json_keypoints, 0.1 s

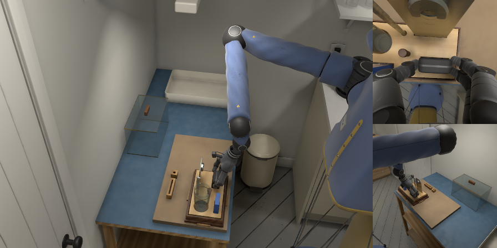R 615 -54 100, 33 -1 -94, 2 -100 2, 70, tips 0 -47 176, 15 46 178, -15 46 178. Base. Camera 577 1145 1463, 12 -75 -66, -99 -17 2
{"arm": {"points": [575.8, -52.1, 213.4, 614.5, -8.7, 99.2, 616.1, -99.0, 101.1], "thumb": [0.0, -46.7, 176.0], "index": [15.2, 46.1, 177.7], "middle": [-15.2, 46.1, 178.1]}, "base": [0.0, 0.0, 0.000]}

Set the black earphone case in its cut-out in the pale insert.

{"arm": {"points": [576.1, -52.2, 213.1, 615.0, -15.8, 99.0, 616.3, -92.0, 100.6], "thumb": [0.0, -42.7, 176.0], "index": [15.2, 43.1, 177.7], "middle": [-15.2, 42.1, 178.1]}}
